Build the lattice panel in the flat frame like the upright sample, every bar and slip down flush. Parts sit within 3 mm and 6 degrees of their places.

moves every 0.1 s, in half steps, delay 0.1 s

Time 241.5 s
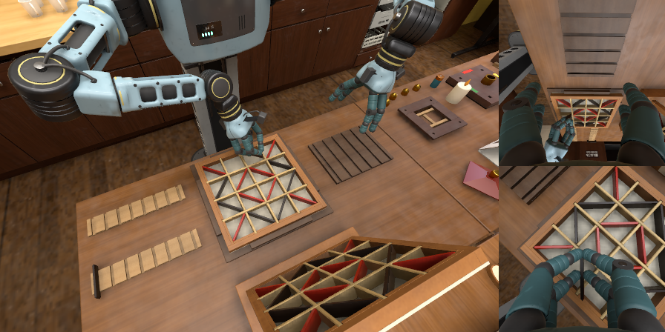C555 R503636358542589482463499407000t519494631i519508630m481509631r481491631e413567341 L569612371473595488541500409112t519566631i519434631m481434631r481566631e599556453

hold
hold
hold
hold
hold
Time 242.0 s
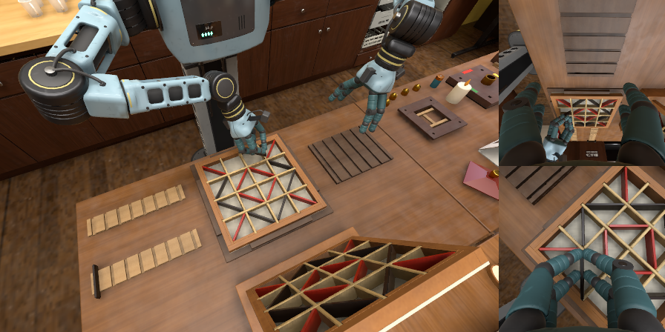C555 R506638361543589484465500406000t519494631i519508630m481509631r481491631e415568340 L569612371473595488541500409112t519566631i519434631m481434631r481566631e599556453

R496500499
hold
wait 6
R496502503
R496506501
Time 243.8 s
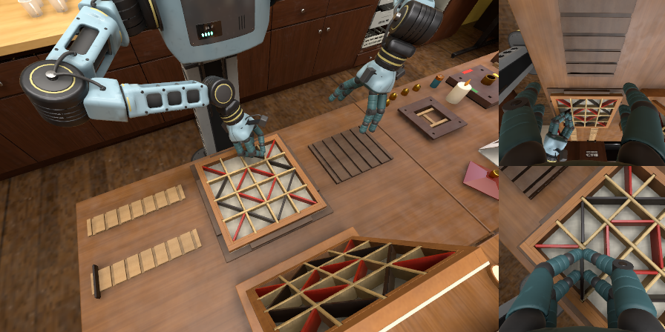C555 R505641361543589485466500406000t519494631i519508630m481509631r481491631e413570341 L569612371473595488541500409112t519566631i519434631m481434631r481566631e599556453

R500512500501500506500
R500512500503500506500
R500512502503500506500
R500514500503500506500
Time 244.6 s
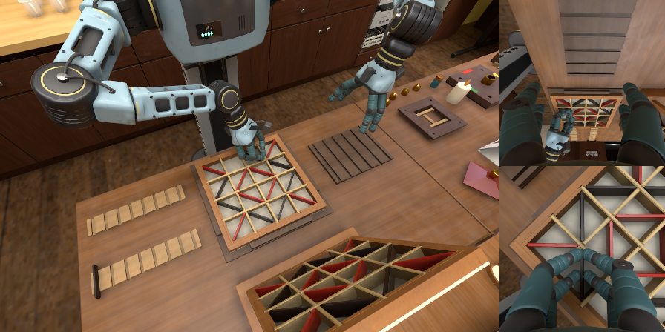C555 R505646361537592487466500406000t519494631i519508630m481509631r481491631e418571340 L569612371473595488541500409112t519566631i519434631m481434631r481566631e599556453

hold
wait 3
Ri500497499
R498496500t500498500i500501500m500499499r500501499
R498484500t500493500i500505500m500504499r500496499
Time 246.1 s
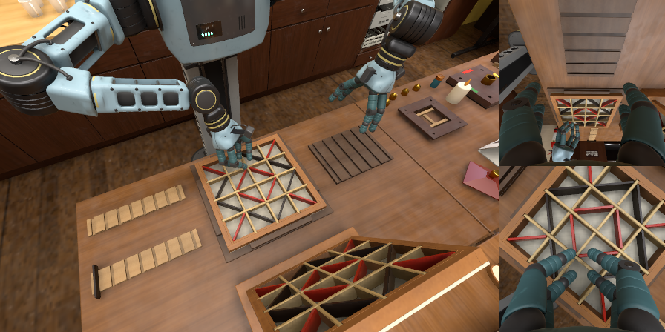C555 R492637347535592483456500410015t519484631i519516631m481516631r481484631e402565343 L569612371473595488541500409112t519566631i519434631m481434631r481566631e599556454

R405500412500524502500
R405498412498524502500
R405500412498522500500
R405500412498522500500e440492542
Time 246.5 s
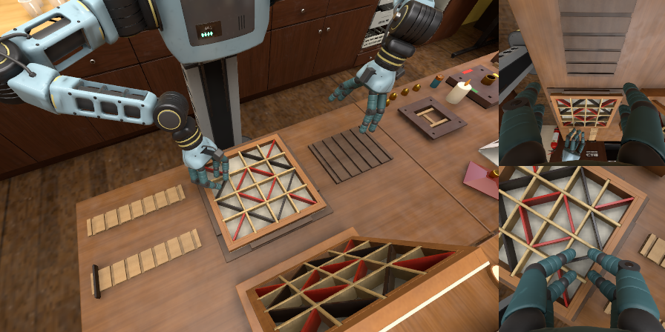C555 R475637332532592478444500417015t519484631i519516631m481516631r481484631e386564351 L569612371473595488541500409112t519566631i519434631m481434631r481566631e599556453

R405500412500522500500
R405498412500524500500
R405498412500524502500
R405498412498524502500
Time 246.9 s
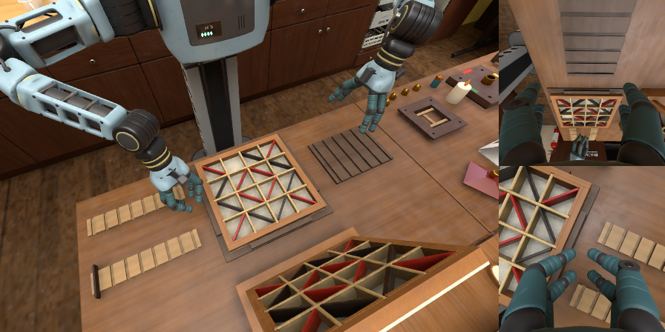C555 R459637316530592475433501426015t519484631i519516631m481516631r481484631e376564358 L569612371473595488541500409112t519566631i519434631m481434631r481566631e599556453

R405498412498522500500
R405500412498524500500
R405500412498524500500
R407500413498524502500
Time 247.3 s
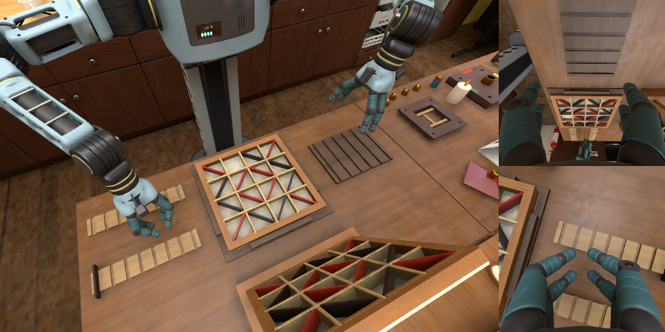C555 R443637301526592471424501435015t519484631i519516631m481516631r481484631e372564363 L569612371473595488541500409112t519566631i519434631m481434631r481566631e599556453

R407498413498522502500
R407498413500522500500
R407498412498522500500
R407502412498524500500
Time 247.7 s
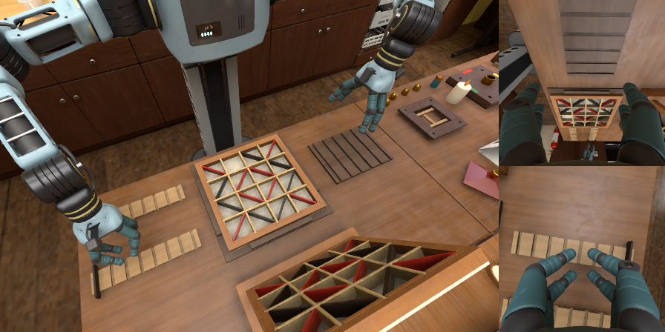C555 R426637285522592468416501446015t519484631i519516631m481516631r481484631e371564363 L569612371473595488542500409112t519566631i519434631m481434631r481566631e599556453

R412508417498522502500e526500472
R431520436498518502500e528500471
R455528457498512502500
R478524479
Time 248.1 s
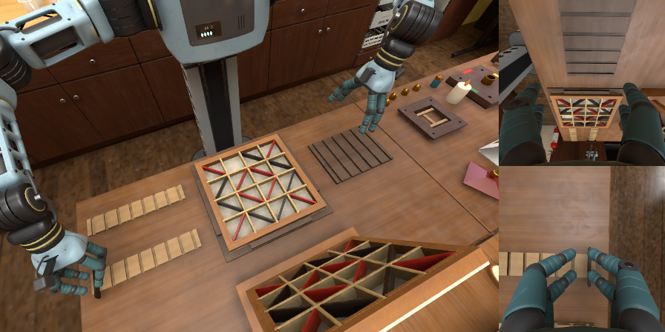C555 R412639272517592466410501457015t519484631i519516631m481516631r481484631e375565360 L569612371473595488542500409112t519566631i519434631m481434631r481566631e599556453

hold
hold
hold
hold
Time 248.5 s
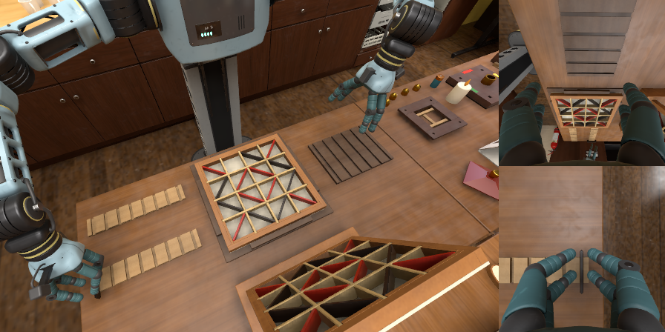C555 R410642270516592465409500458015t519484631i519516631m481516631r481484631e377565358 L569612371473595488541500409112t519566631i519434631m481434631r481566631e599556453

hold
hold
R503498504
hold
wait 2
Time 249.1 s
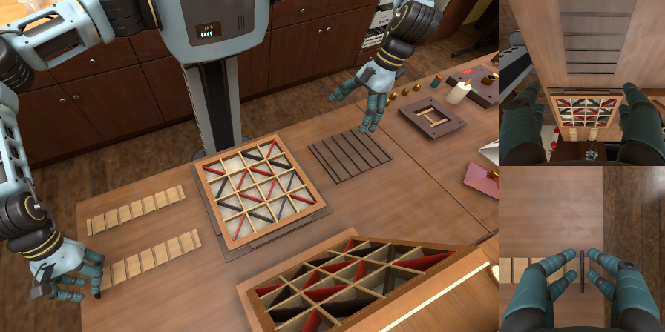C555 R411642270516592465409500458015t519484631i519516631m481516631r481484631e377565358 L569612371473595488541500409112t519566631i519434631m481434631r481566631e599556453

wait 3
R500510502
R500524502
R498530502
R500524502
R500514502
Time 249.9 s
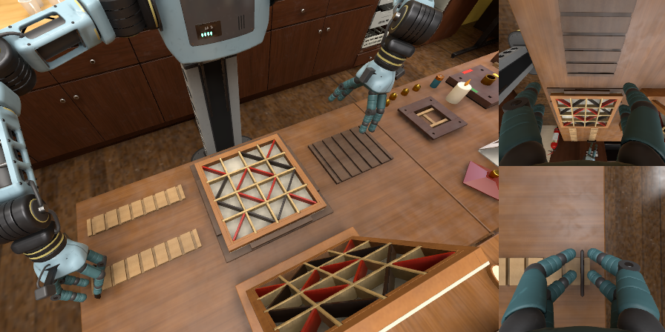C555 R411644270516592465409500458015t519484631i519516631m481516631r481484631e378566357 L569612371473595488541500409112t519566631i519434631m481434631r481566631e599556453

hold
hold
hold
Rt500504500i500495500m500496500r500505500
hold
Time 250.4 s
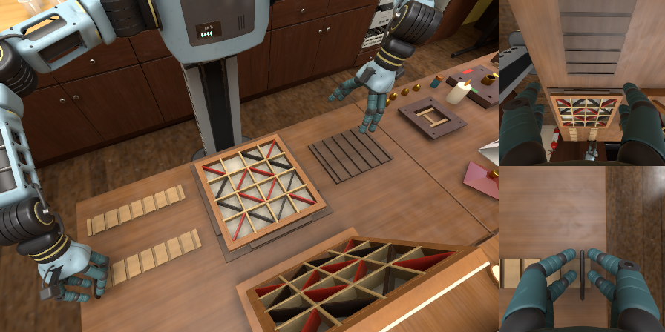C555 R411647270516592465409500458015t519484631i519516631m481516631r481484631e378567357 L569612371473595488541500409112t519566631i519434631m481434631r481566631e599556453

Rt500504500i500495500m500496500
Rt500504500i500495500m500496500r500505500
Rt500504500i500495500m500496500r500505500
Rt500504500i500495500m500496500r500505500
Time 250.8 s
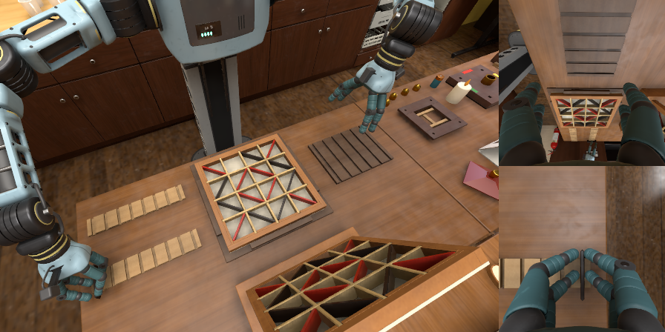C555 R411647270516592465409500458005t519489631i519510631m481512631r481489631e378567357 L569612371473595488541500409112t519566631i519434631m481434631r481566631e599556453

Rt500504500i500495500m500501500r500501500
Rt500504500m500501500r500500499
R500490502t500505497i500490495m500489495r500511495
R500472502t500508495i500486492m500484493r500516492
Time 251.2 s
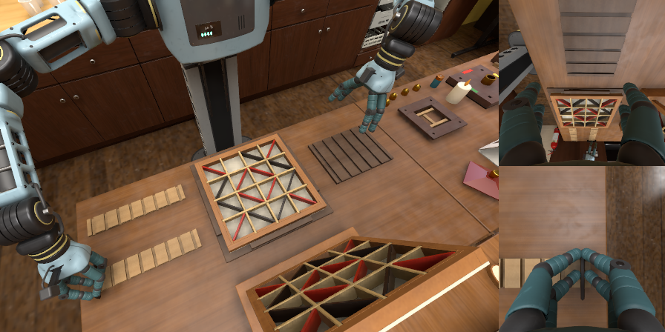C555 R411647270516592465409500458000t519492631i519506631m481511631r481491632e378567357 L569612371473595488541500409112t519566631i519434631m481434631r481566631e599556453

R505452507500502498500t500501498i500496497m500494498r500505498
R513438518500504498500
R532438537498510498500t500501500i500498499
R559454564498518500500t500501500
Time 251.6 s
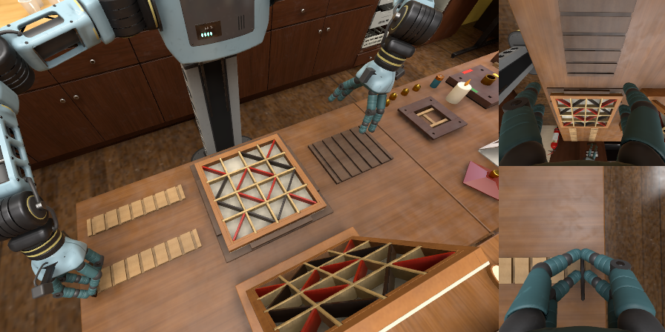C555 R411641271516592464409500459000t519492630i519505630m481510631r481492631e376565359 L569612371473595488541500409112t519566631i519434631m481434631r481566631e599556453

R578474585498524500500
R588490597498526498500
R593496601498526498500
R593500603498526498500t500502499i500496498
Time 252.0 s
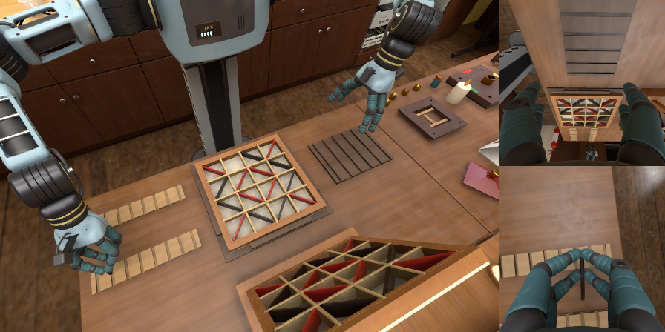C555 R422635283512591461405499470000t519492630i519506631m481510631r481491631e371564363 L569612371473595488541500409112t519566631i519434631m481434631r481566631e599556453

R593500603500528498500
R593500601500528498500e526494470
R593500601500528498500e538494460
R593500601498526500500e553492449
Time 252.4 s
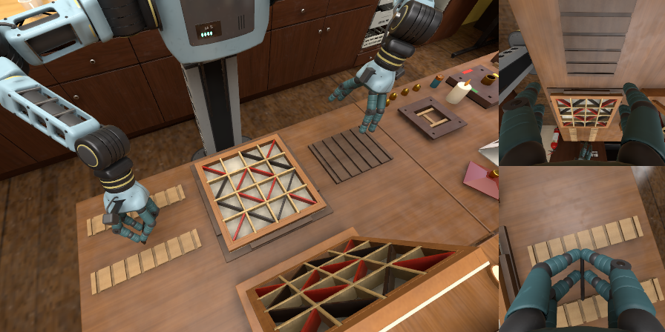C555 R438635300506591458401500486000t519492630i519505630m481510631r481491631e372564362 L569612371473595488541500409112t519566631i519434631m481434631r481566631e599556453

R593500601498526500500e566496443
R593500601498528500500e581496435
R591500601498528498500
R591500601498528500500
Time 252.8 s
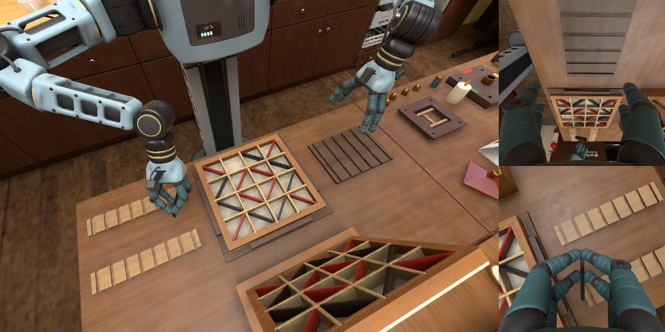C555 R454635317499590456400500502000t519492630i519505630m481510631r481491631e383563353 L569612371473595488541500409112t519566631i519434631m481434631r481566631e599556453

R591500601498528500500
R591500601498528500500
R593500599498528498500
R591500599498526498500e646524477
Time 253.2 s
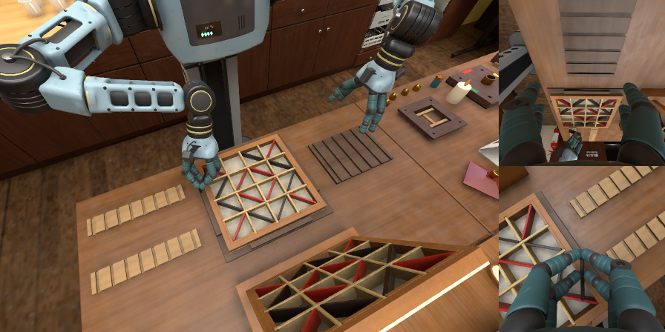C555 R468635332492589456401500517000t519492630i519505630m481510631r481491631e403565343 L569612371473595488541500409112t519566631i519434631m481434631r481566631e599556453

R581508588500524500500i500497499e636524490
R562516569500518500500
R537518545500512500500
R516514522
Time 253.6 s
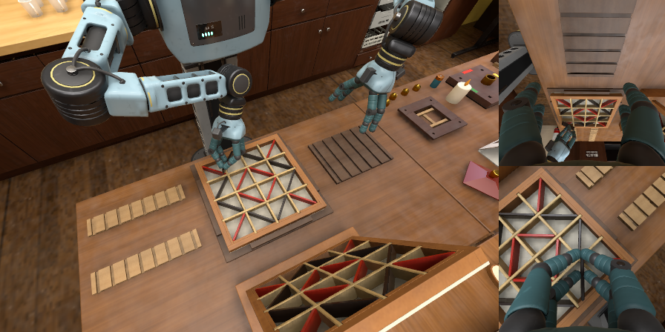C555 R484636349484589456406500533000t519492630i519506630m481510631r481491631e426569340 L569612371473595488541500409112t519566631i519434631m481434631r481566631e599556453

hold
hold
hold
hold
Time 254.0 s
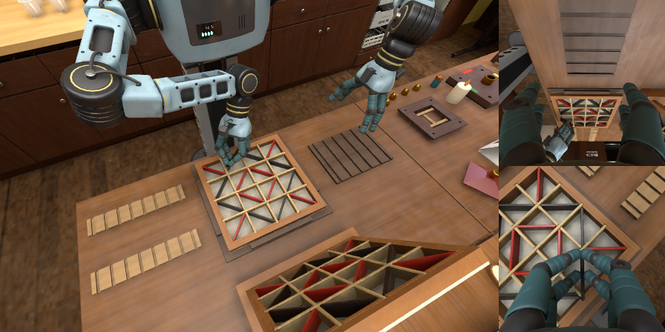C555 R486638352484589457406500535000t519492630i519506630m481510631r481491631e430571340 L569612371473595488541500409112t519566631i519434631m481434631r481566631e599556453

hold
hold
R496500501
R496500499
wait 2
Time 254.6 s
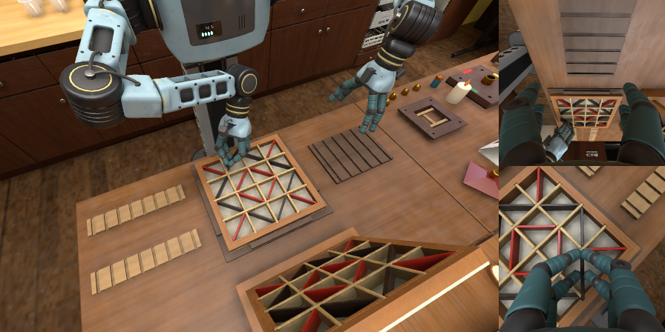C555 R486638351484589457406500535000t519492630i519506630m481510631r481491631e430571340 L569612371473595488541500409112t519566631i519434631m481434631r481566631e599556454

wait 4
R496502503
R496506503
R497510505
R498512502
